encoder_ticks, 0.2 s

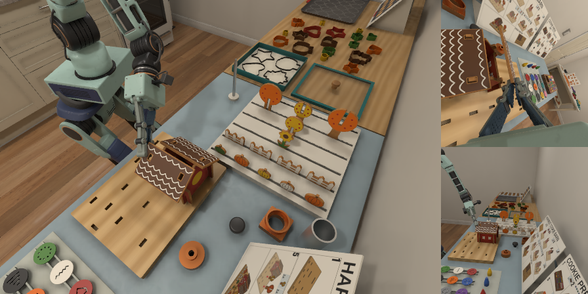R joints 28 18 9 136 -106 51 79, 396 -351 155, 20 -85 -50, -22 -53 82, 5. Torso joints 335. Base. Camera 655 -643 609, -12 60 -79, 98 21 0
2371,2252,2150,3590,841,2632,2947,5,335,0,0,2048

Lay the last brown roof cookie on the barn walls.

2363,2272,2153,3592,833,2645,2969,0,335,0,0,2048
